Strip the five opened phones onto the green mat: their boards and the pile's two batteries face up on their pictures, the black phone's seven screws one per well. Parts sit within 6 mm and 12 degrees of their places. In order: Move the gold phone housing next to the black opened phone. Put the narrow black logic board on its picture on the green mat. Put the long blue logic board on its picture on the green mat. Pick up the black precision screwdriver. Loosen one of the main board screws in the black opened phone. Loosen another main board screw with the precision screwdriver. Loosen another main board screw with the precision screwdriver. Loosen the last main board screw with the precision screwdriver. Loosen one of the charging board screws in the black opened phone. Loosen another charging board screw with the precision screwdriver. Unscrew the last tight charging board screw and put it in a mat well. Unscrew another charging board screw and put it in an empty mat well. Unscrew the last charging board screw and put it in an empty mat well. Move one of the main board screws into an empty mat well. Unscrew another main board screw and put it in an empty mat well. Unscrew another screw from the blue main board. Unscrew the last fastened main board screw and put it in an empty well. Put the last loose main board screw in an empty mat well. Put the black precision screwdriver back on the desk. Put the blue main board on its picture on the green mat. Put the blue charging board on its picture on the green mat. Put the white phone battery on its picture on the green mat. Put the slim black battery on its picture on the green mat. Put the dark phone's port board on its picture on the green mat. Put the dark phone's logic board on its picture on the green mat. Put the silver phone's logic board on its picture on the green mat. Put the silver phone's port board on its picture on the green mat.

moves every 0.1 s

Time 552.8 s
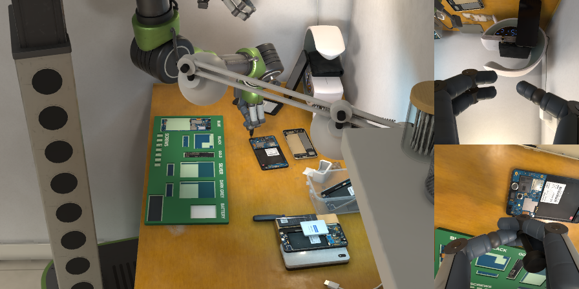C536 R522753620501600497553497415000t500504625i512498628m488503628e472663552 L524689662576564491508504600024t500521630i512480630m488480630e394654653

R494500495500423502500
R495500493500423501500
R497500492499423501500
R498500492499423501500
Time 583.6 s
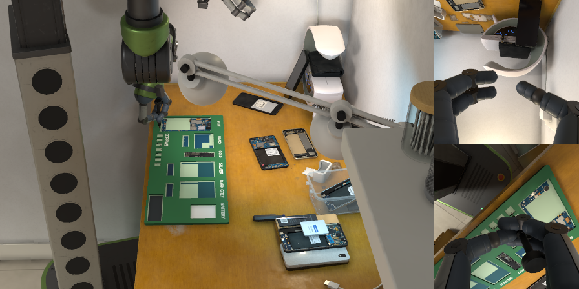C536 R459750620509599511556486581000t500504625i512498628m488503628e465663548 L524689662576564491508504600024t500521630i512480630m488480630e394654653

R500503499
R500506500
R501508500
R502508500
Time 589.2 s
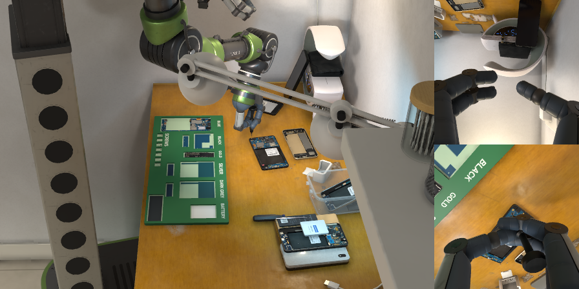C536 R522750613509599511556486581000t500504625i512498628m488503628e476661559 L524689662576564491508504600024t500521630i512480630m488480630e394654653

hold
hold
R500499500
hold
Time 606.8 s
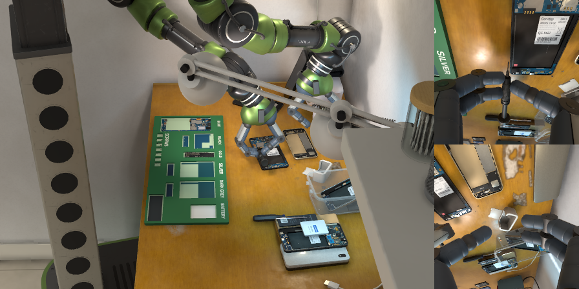C536 R566738597514597479599486504036t500473630i512526630m488526631e505651569 L528756588503596473599500511006t500512630i512489630m488489630e444662645

R521498500509462503500 L516502484508508501500
R520498500509463503500 L516502484509508500500
R516499500507470503500 L516502483509508500500
R511500500505479502500 L517502484508508500500
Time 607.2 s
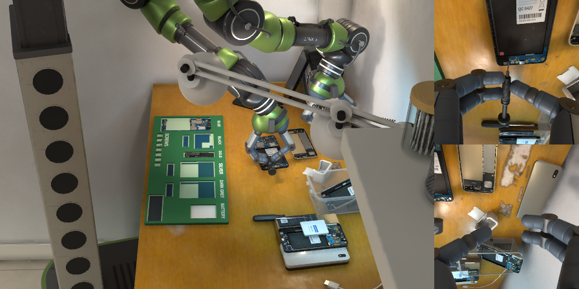C536 R572738597516599495590487542036t500473630i512526630m488526631e508649569 L534757583500599483600500501006t500512630i512489630m488489630e453660638

R506500500502488501500 L516502484508508500500
L516502484508508500500
R499500500 L513501486507507499500
R498500501500500500500 L510500490505505499500m500503499
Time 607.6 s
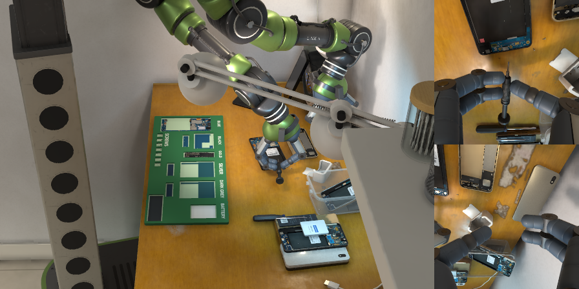C536 R574738597516599497587487548036t500473630i512526630m488526631e510648569 L540758578499600492600500492006t500512630i512489630m488489630e463656629

L504500495503503500500
hold
hold
R499499500
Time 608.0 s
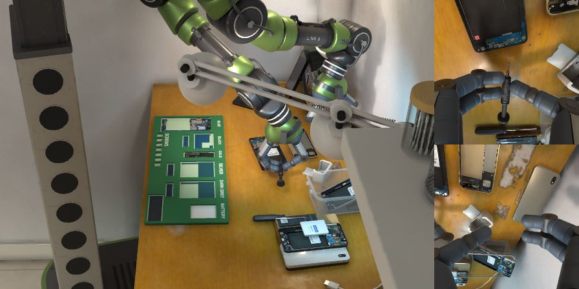C536 R574738597516599497587488548036t500473630i512526630m488526631e510648569 L540758577499600494600500491006t500512630i512489630m488489630e466654627

hold
hold
hold
Lt500494496i500503499
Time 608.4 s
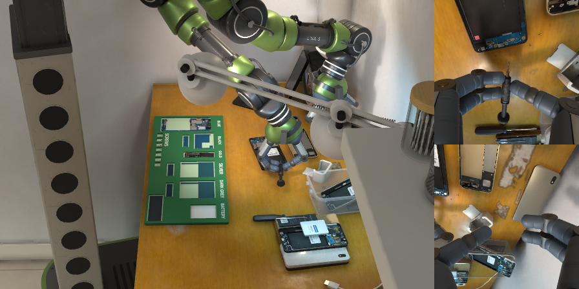C536 R574738597516599497587488548036t500473630i512526630m488526631e510648569 L540758577499600494600500491006t500512630i512489630m488489630e466654627

R498498500
hold
hold
hold
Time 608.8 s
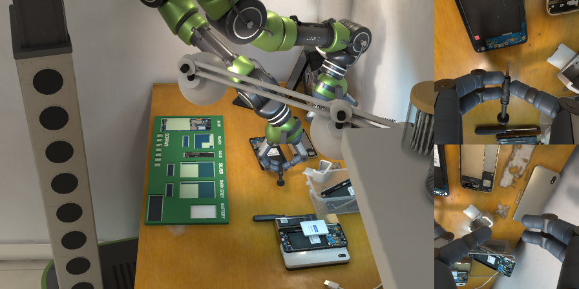C536 R574738597516599497587487548036t500473630i512526630m488526631e509648569 L540758577499600494600500491006t500512629i512489630m488488631e466654627

L500504499500500499500
L500510498
L500513498
L499513498
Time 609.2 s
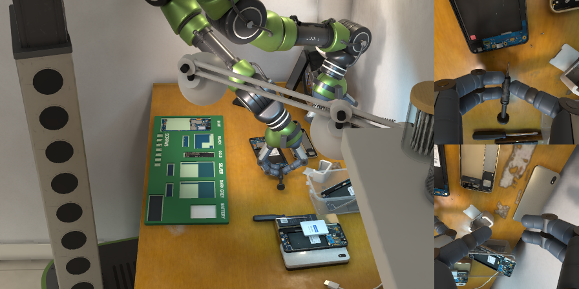C536 R574738597516599497587487548036t500473630i512526630m488526631e509648569 L541761577500600494600500491006t500512629i512489630m488488631e469652624

L498510498
L498508499
L498505500
R498499501 L499503500
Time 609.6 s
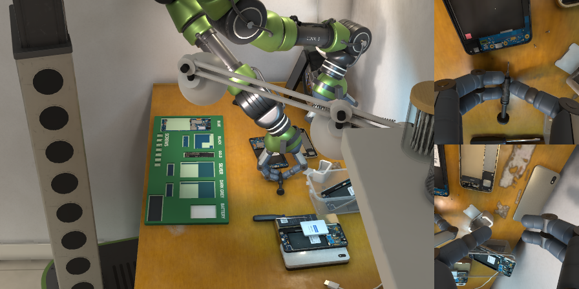C536 R574738597516599497587487548036t500473630i512526630m488526631e509648569 L540764576500600494600500491006t500512629i512489630m488488631e473649621

L498502501
hold
hold
L499499501
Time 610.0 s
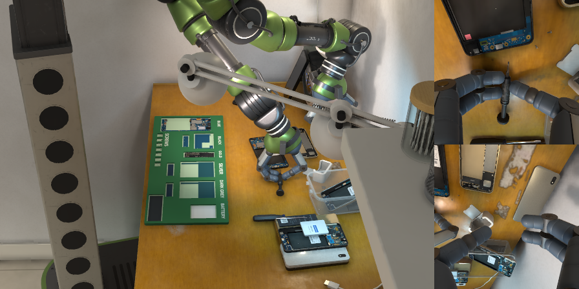C536 R573738597516599497587487548036t500473630i512526630m488526631e509648569 L540765576500600494600500491006t500512629i512489630m488488631e474648620

R499499500
hold
hold
hold
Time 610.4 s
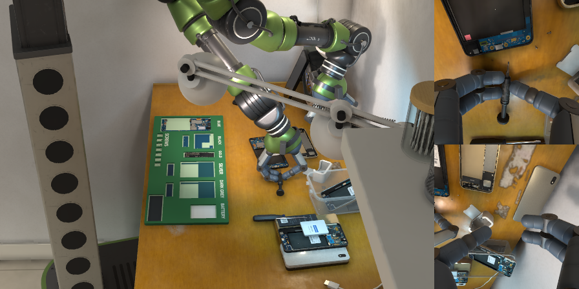C536 R574738597516599497587488548036t500473630i512526630m488526631e509648569 L540765576500600494600500491006t500512629i512489630m488488631e474648620

L499499501
hold
hold
L499498501t500498499i500502499m500502499
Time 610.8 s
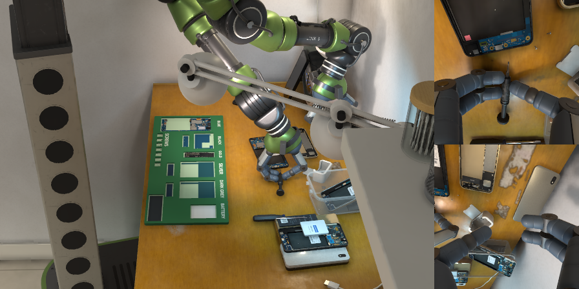C536 R574738597516599497587487548036t500473630i512526630m488526631e509648569 L540765576500600494600500491006t500512629i512489630m488488631e474648620

Lt500500501i500501500m500501500
Lt500501500i500499500m500499500
Lt500502499i500497500m500497500
Lt500504499i500496500m500496500
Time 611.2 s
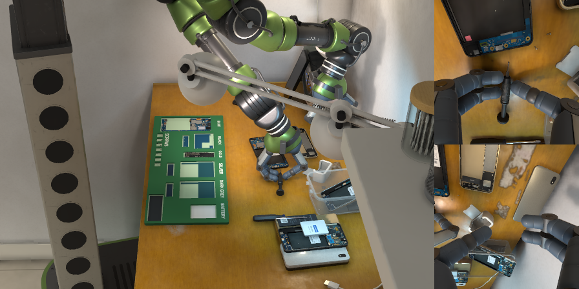C536 R574738597516599497587487548036t500473630i512526630m488526631e509648569 L540764577500600494600500491011t500514629i512487631m488486631e474649620

Lt500508500i500492500m500492500
Lt500508500i500492500
Lt500505500
hold
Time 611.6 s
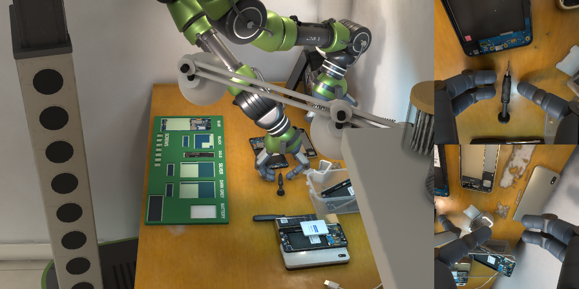C536 R574738597516599497587487548036t500473630i512526630m488526631e509648569 L540764577500600494600500491026t500522629i512479631m488479631e474649620

hold
L499497501
L499494501
L499487501
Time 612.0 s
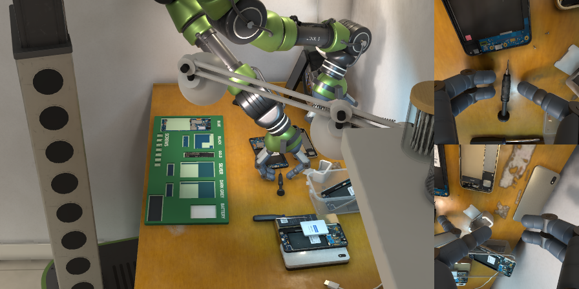C536 R574738597516599497587487548036t500473630i512526630m488526631e509648569 L541763577500600494600499491027t500522629i512479631m488479631e473649621

L499478501
L498476500
hold
hold
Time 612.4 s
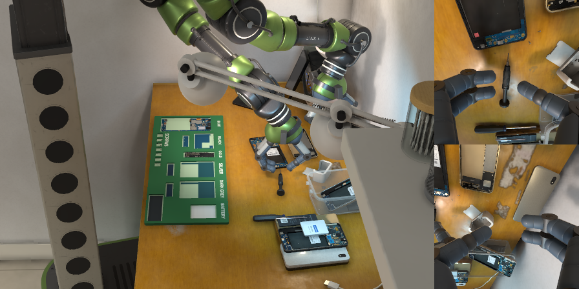C536 R573738597516599497587487548036t500473630i512526630m488526631e509648569 L540757577500600494600500491027t500522629i512479631m488479631e466654626

L499498501
hold
hold
L496496512501497500500
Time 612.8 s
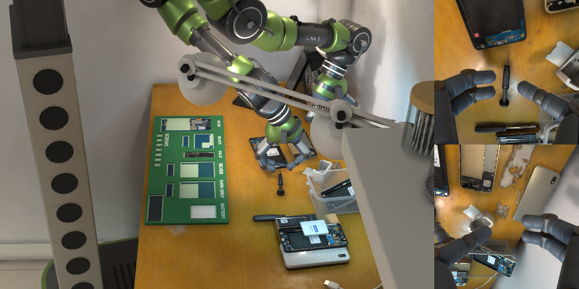C536 R574738597516599497587487548036t500473630i512526630m488526631e509648569 L541757577500600494600500491027t500522629i512479631m488479631e466654627

L493493525502494501500
L488489541504491502500
L486486551505490503500
L484484557505488503500
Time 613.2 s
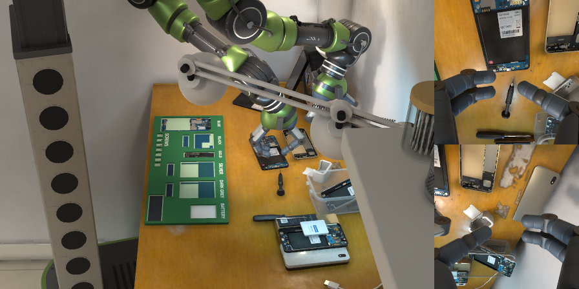C536 R573738597516599497587487548036t500473630i512526630m488526631e509648569 L537753590498600498600502501027t500522629i512479631m488479631e458658634

L484484559505487504500
L484485560503489504500
L486486558501493504500
L488489550499497503500
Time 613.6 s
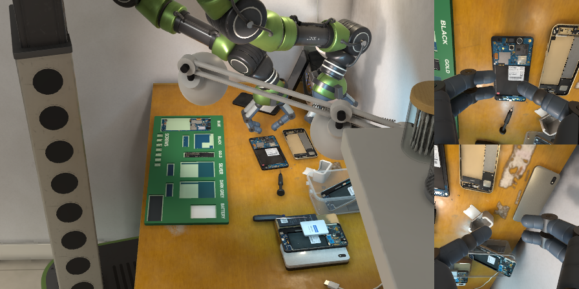C536 R574738597516599497587488548036t500473630i512526630m488526631e509648569 L532748610493600500599507513027t500522629i512479631m488479631e447662644

L491492538498499502500
L495496522
hold
L499499502
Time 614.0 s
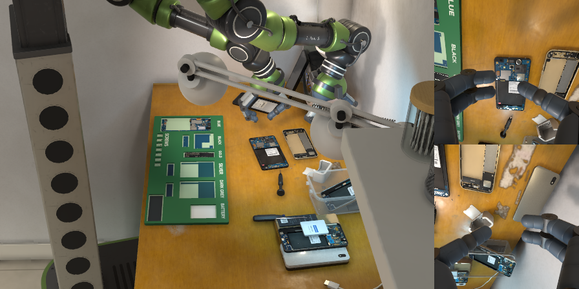C536 R573738598516599497587488548036t500473630i512526630m488526631e509648569 L531747618492600498599508513027t500522629i512479631m488479631e442663648

hold
hold
hold
hold
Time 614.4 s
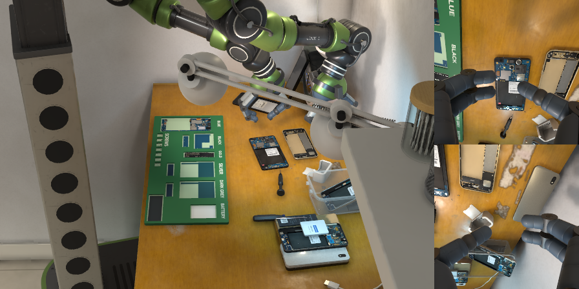C536 R574738597516599497587487548036t500473630i512526630m488526631e509648569 L530747618492600498599508513027t500522629i512479631m488479631e442663648

L499500499
hold
hold
hold
